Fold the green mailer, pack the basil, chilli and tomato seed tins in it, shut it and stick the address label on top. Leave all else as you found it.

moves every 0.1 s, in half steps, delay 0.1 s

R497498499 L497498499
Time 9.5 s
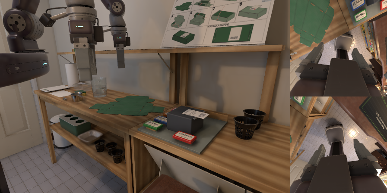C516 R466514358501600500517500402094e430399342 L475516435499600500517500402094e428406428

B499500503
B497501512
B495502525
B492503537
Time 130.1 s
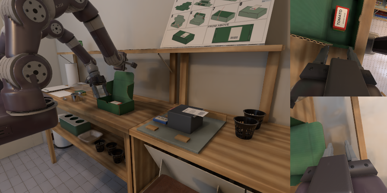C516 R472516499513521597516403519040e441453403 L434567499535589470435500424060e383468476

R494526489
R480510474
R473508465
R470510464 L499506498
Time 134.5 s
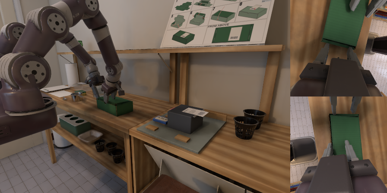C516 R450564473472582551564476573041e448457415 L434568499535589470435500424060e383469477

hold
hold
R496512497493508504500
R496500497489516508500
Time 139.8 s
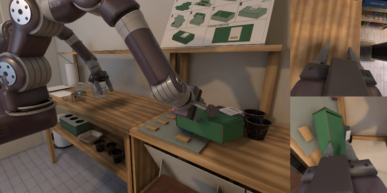C516 R549549384557551564535414538041e475465354 L444557487545580460430504429060e384465472

R503512505
R503516505
R503516505
R504512507
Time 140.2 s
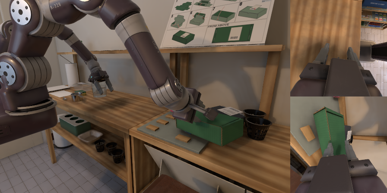C516 R549552383557551564534414538040e476467354 L444557487545580460430504429060e384465472

R505508509
hold
hold
hold
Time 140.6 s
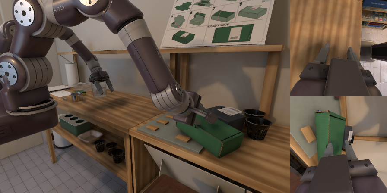C516 R549554384557551565534414538040e477469354 L444558488545580460430504429060e384465472

hold
hold
hold
R496496500
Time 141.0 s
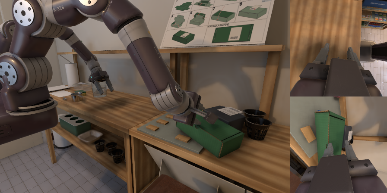C516 R549554384557550565533413537040e477469354 L444557487545580460430504429060e384465472

hold
hold
R497496499
hold
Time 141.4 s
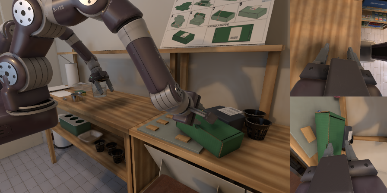C516 R549553384557550565533413537040e476468354 L444558487545580460430504429060e384465472

B500497500
B501486500
B502471501
L506498495500500500500 B502458501
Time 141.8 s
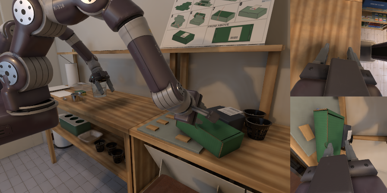C516 R551552382557550565533413538040e478468352 L446558486546579460430504429060e386465471

B502449501
B502445501
B503447501
L494498501 B502454500
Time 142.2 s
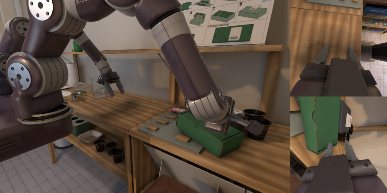C516 R567554370557550565533413537040e495468340 L462558473546579460430504429060e402465458

B501467500
B501483500
hold
hold
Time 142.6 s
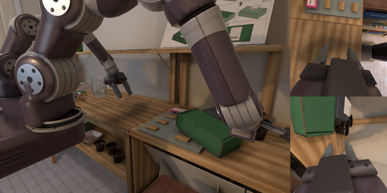C516 R579554361557550565533413537040e506468331 L474557464545580460430504429060e413465449

hold
hold
hold
hold
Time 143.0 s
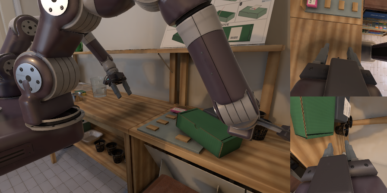C516 R579553361557550565533413537040e506468331 L474557464546579460430504429060e413465449

hold
R496498500500500504505 L501498497500500500485
R496510497500496530500 L524498481504502498500
R496524493499492555500 L550498462510506497500
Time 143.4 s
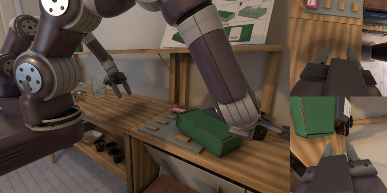C516 R579553361556551565534414537045e506468331 L474557464546579460430504429058e414465449

R496532488498492573500 L569496450512508498500
R494536488498492582500 L580496445514508497500
R487548496495492577500 L580496442513508495500
R479560507494492566500 L580494442513508495500
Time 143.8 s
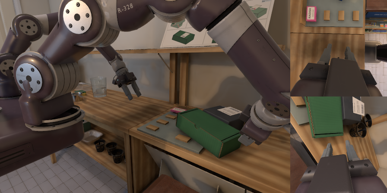C516 R578562359515572568573446542045e515474330 L490558453544582465426512434045e421465442

R476558519497496538500 L579494443513508495500
R478548523499500512500 L579496443513510495500
R486526516 L579494443515510494500
R492506506 L579494443515508494500
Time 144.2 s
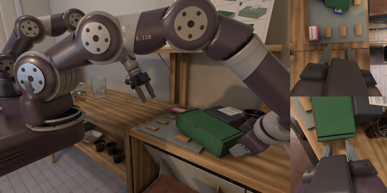C516 R574574363495575566583466545045e522488332 L508557440544585470421520441045e430467433

R496498500500500500500 L580494442512508494500
L580496442512508494500
L580496442513508495500
L579498443513508495500
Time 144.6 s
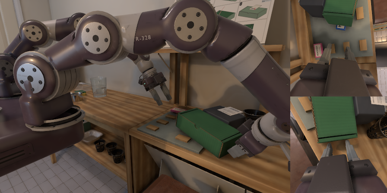C516 R574574363495575566583466545045e522488332 L524557429545586475419527448045e440473425

L568518449511506494500
L553542454509504495500
L531550468
L513546482
